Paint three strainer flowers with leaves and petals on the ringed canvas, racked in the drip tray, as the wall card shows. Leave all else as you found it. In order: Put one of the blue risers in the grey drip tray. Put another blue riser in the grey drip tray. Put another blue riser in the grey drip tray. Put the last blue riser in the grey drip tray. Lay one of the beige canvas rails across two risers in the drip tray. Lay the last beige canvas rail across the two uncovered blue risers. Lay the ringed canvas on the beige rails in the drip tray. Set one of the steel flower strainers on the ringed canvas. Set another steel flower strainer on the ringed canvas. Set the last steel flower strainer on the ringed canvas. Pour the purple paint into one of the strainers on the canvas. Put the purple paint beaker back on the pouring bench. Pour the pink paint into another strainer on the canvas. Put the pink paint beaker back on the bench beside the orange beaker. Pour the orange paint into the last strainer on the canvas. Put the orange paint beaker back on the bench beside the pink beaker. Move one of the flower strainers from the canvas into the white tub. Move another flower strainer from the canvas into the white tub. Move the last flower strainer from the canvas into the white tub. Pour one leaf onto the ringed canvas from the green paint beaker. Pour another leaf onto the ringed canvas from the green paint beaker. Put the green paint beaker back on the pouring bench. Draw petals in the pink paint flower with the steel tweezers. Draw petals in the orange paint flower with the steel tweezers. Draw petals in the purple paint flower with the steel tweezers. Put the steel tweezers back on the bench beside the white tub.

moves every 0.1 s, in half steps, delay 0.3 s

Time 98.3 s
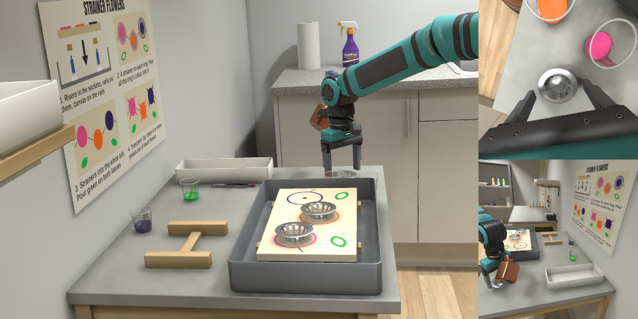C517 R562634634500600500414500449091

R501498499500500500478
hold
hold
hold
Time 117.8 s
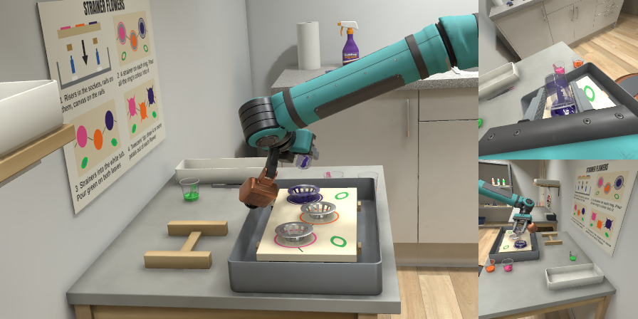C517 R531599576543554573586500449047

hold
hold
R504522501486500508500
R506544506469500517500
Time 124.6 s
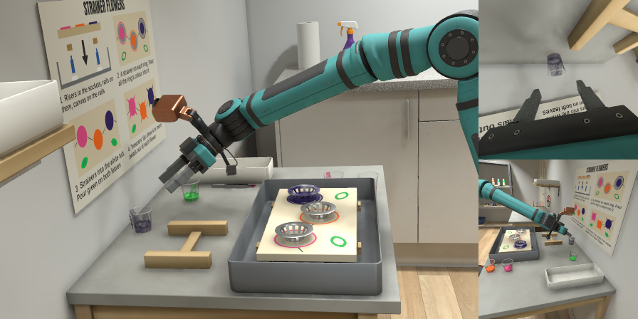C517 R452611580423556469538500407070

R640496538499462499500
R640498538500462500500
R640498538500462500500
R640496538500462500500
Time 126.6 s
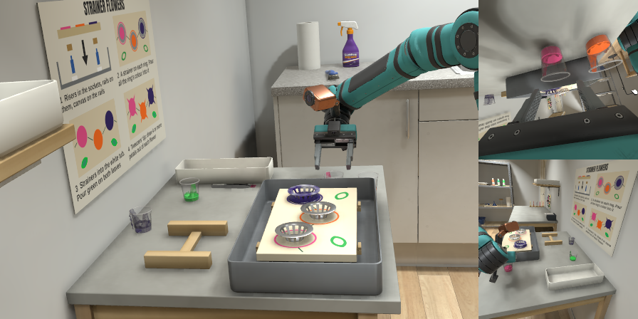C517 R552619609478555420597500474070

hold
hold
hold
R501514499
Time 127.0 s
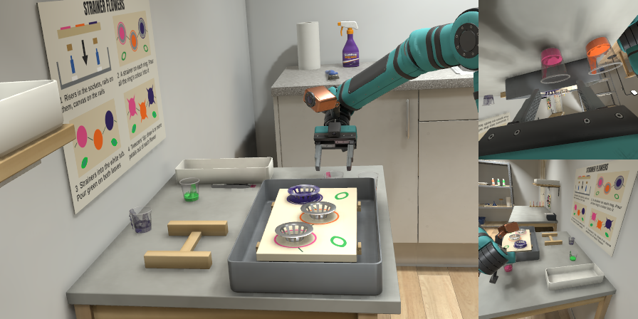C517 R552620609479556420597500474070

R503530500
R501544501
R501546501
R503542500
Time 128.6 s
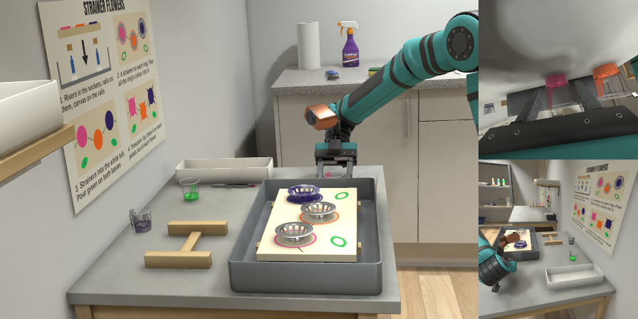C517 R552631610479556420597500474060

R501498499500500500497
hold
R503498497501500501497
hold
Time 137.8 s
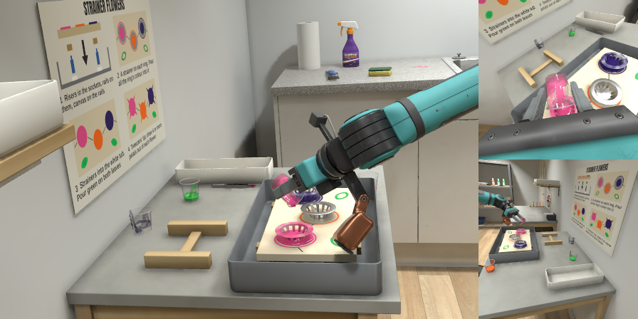C517 R515599521441555559571500571046

hold
hold
hold
hold
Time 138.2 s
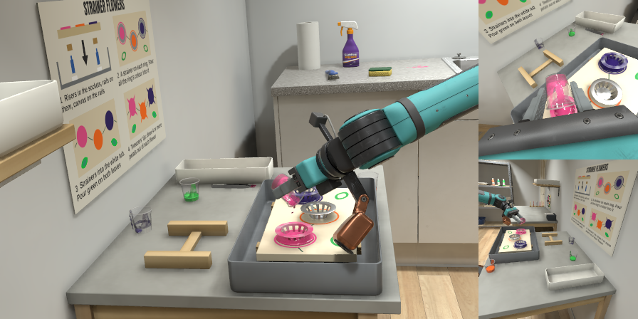C517 R515599521441555559571500571046

hold
hold
hold
hold
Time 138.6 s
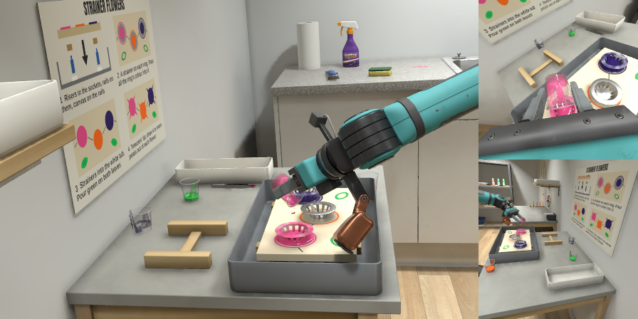C517 R515599521441555559571500571046

hold
hold
hold
R499522504489500489500
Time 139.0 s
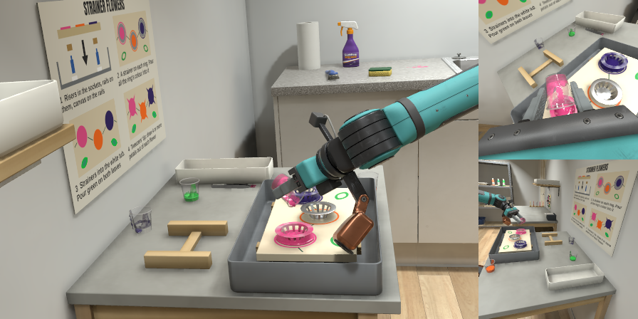C517 R515599521441555559571500571046

R496546507475500475500
R493562510459500459500
R492558508449500449500
R492542508442500442500
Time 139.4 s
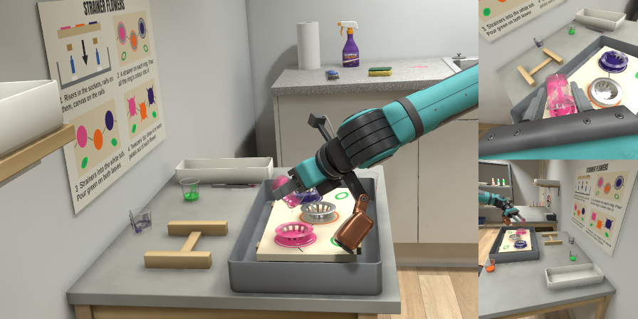C517 R514602521445562556571500571046

R493524507438500438500
R496508504435500435500
R499494499432500435500
R503486497432500435500
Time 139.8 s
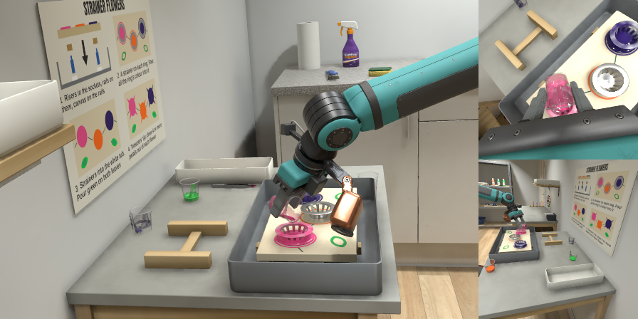C517 R513611523470590531571499571046

R503480500436502436500
R501476527449508449500
R494474559465516465500
R492480596476524479500
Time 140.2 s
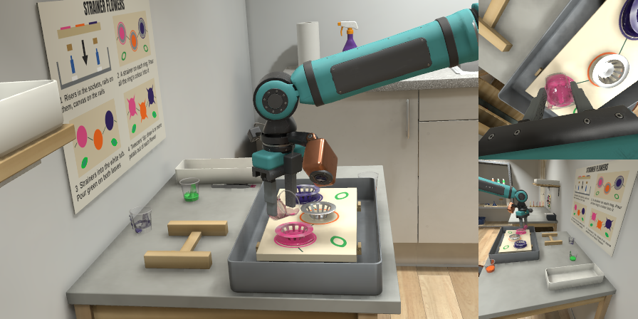C517 R513610523507599492571501571046

R487490617482528484500
R487498629483532486500
R490502632483534486500
R499502632482536487500
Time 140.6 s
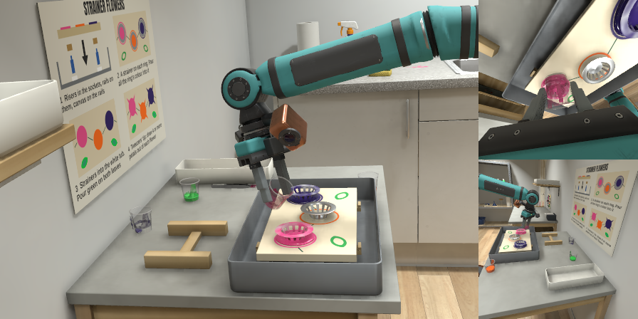C517 R511607536521593471578501562046

R507502632480536489500
R518502629479536490500
R527500626477538492500
R541500620477540492500
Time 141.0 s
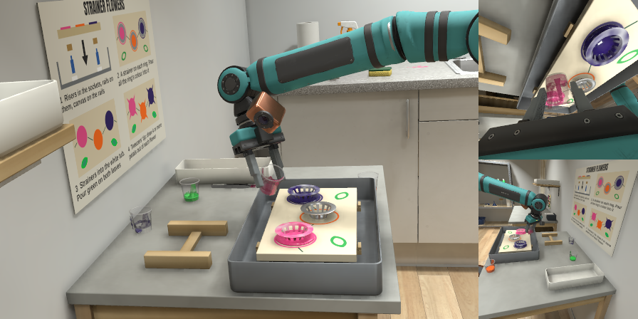C517 R510607559521587456590501544046

R555500615476540493500
R572500606475540494500
R584500598473540496500
R596500588475540497500
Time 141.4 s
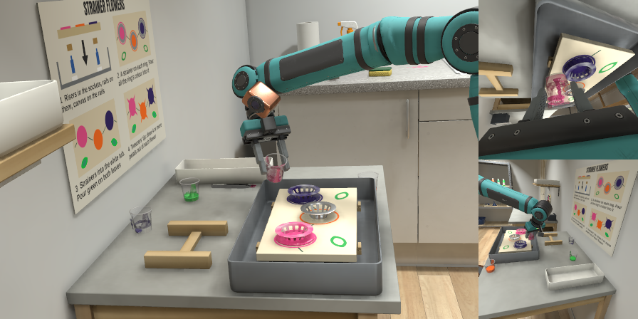C517 R516608581512579440598501521046

R602500579476538499500
R608500571477536500500
R610502565477534503500
R600526555480530503500
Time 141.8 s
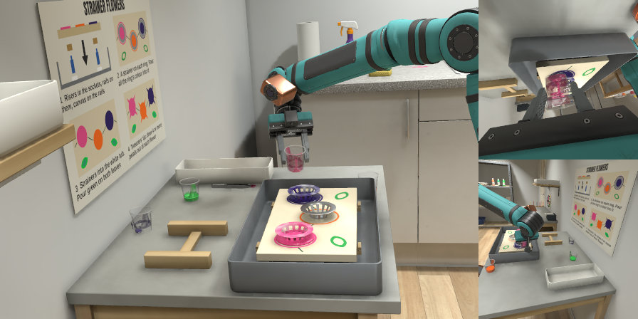C517 R531608597497568426600501497046

R585556545484526501500
R555588527489516500500
R528606511
R508598503
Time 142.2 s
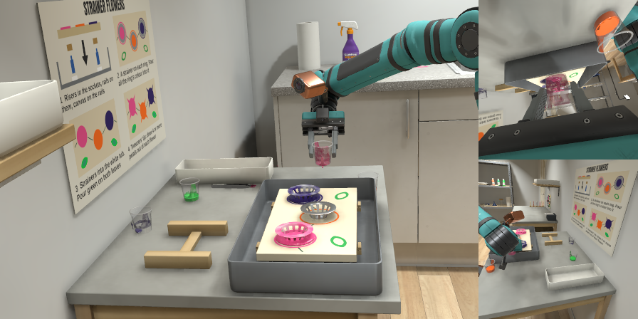C517 R548612608481558420597501478046

R501574499
R501542499
hold
R503502497
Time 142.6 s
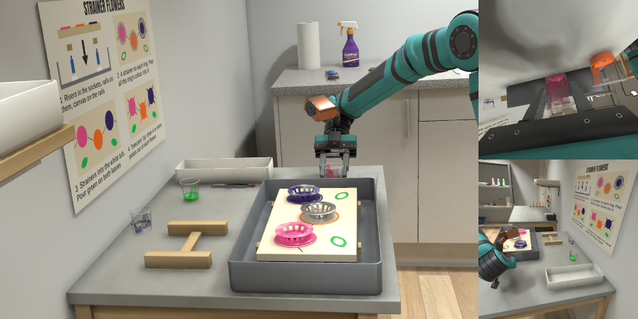C517 R552629610479555419597500474046

hold
hold
hold
hold
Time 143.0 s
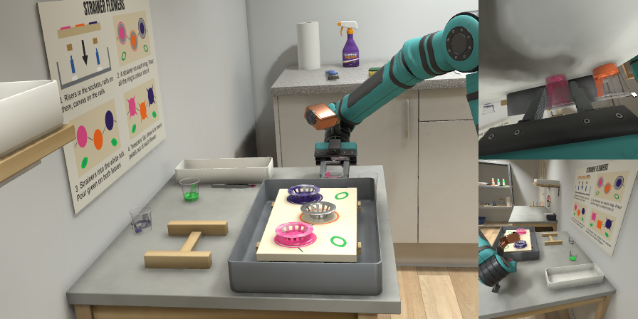C517 R552631610479555419597500475046

hold
R501498499500500500524
hold
hold
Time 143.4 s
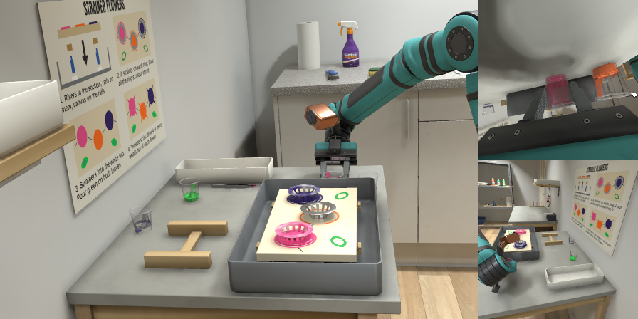C517 R552631610479555420597500475046

hold
hold
hold
hold
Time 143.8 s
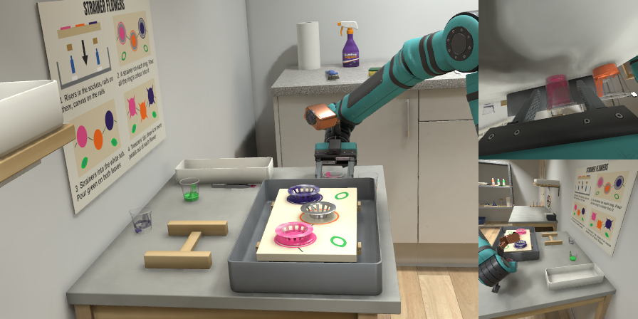C517 R552631610479555419597500475070

hold
R501496496
hold
hold
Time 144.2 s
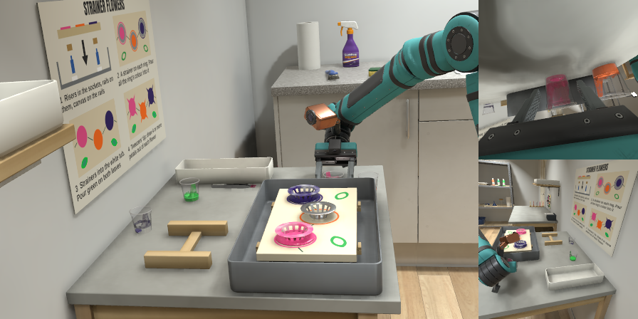C517 R552631610479555419597500475070

hold
R501494499
R501474499
R501450499
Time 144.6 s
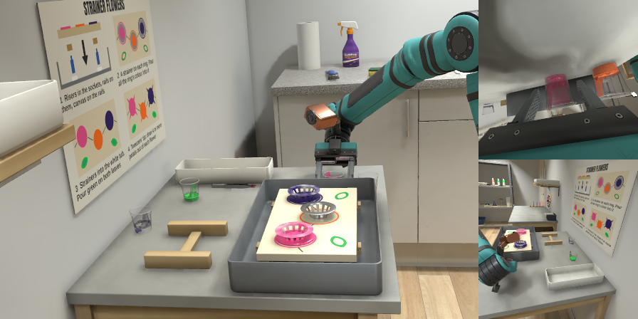C517 R552631609479555419597500475070

R506420497
R511404494501502501500
R531396489500508500500
R551406480500512500500
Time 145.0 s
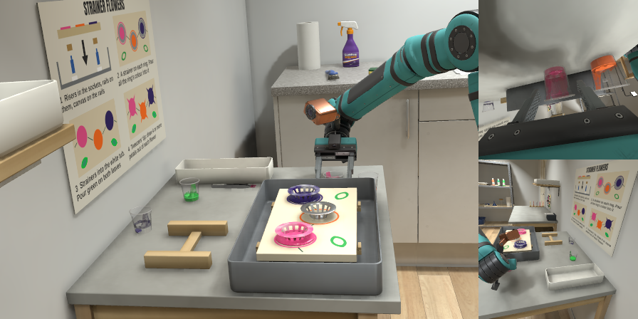C517 R552625610479555420597500475070

R574440474500518500500
R583480470500518500500
R579526472500518500500
R566554476500514500500
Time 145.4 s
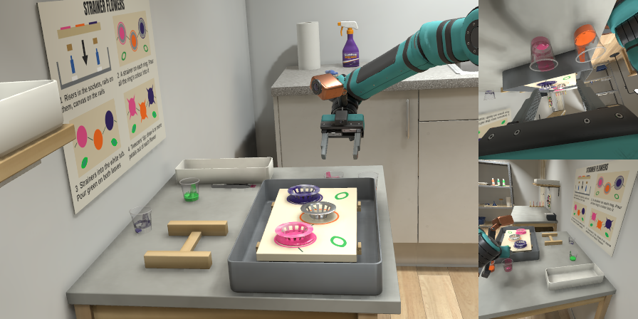C517 R557610608475556421595500470070

R548560483500510500500
R535550487500506500500
R520528492501504499500
R510512496
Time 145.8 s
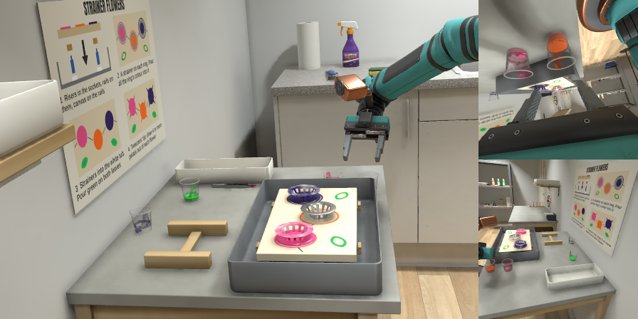C517 R571616603466555424591500460070

hold
hold
hold
hold
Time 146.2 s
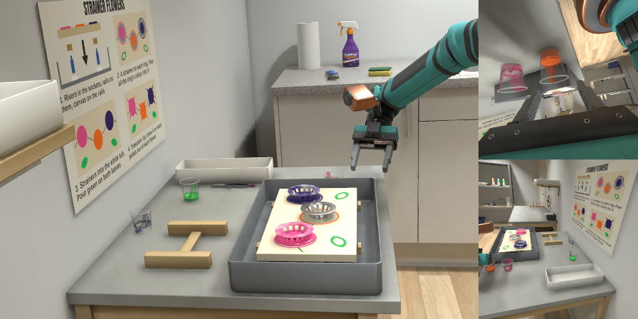C517 R573620602465556425591500458070

hold
R499512499
R497528500
R499544501499500501500
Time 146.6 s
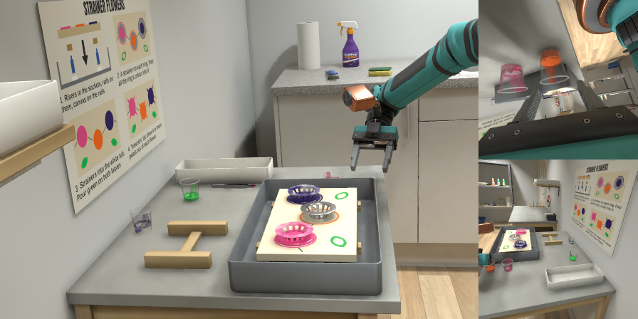C517 R573620602465556425591500458070

R500546500
R501542499
R503536497
R503522497
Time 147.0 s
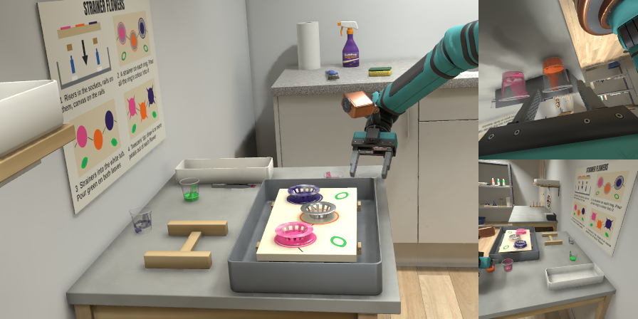C517 R573626603465555424591500458070

hold
R501500499
R501498499501500499497
hold
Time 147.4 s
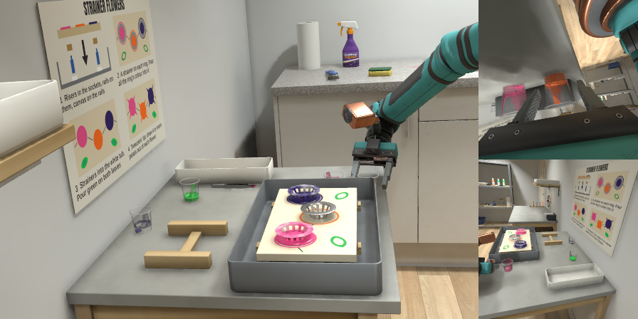C517 R573631603465555424591500458070

R501498499501500501497
hold
R501498499500500500497
R501496499500500500500
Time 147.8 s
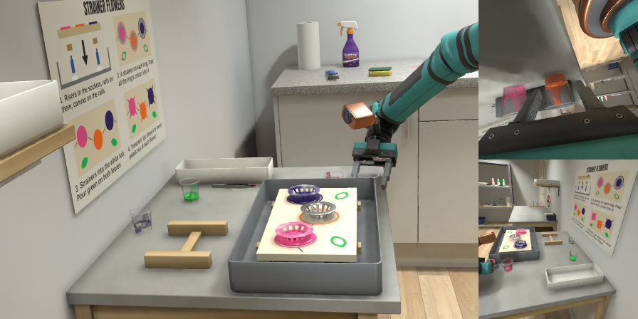C517 R573631603465556425591500458064

R501496499500500500497
hold
R503498497500500500497
hold
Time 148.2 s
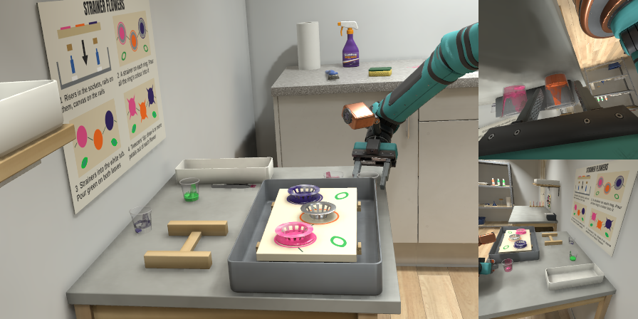C517 R573631603465556425591500458058

R500498497500500500497
hold
R501498499500500500497
hold
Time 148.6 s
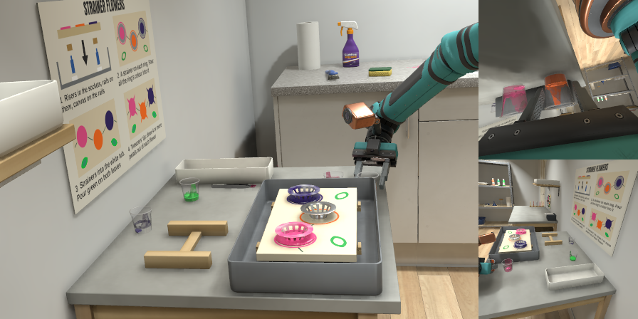C517 R573631603465556425591500458052

R501498499500500500497
hold
R501496499500500500497
hold
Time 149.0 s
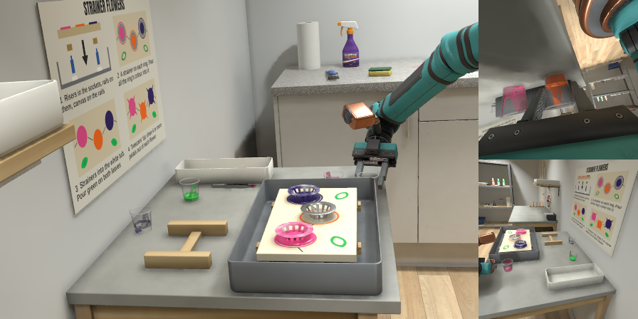C517 R573631603465555424591500458047

hold
hold
R500470497
R500440497501500501500
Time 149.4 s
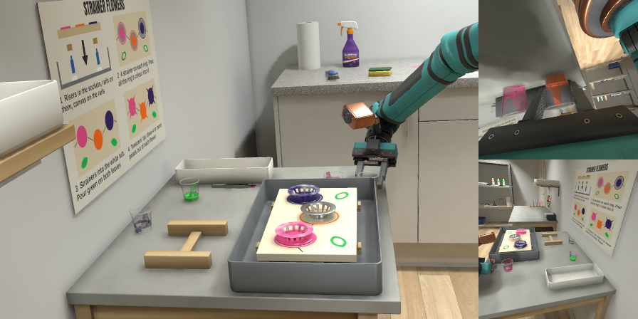C517 R573631603465555424591500458046

R494404489504498501500
R489386477508494500500
R472388458516486499500
R458402438521478499500
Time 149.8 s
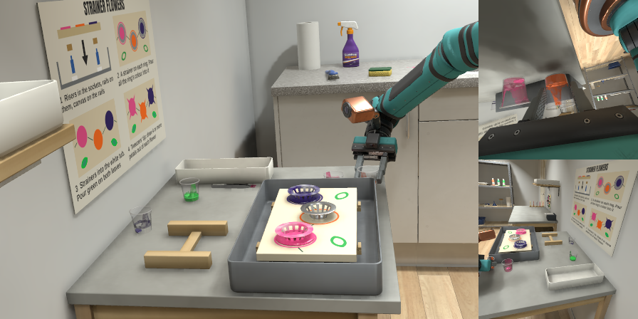C517 R573623602465556425591501458046

R441432418528472497500
R433458405534468497500
R426480398537464497500
R425492397538464499500
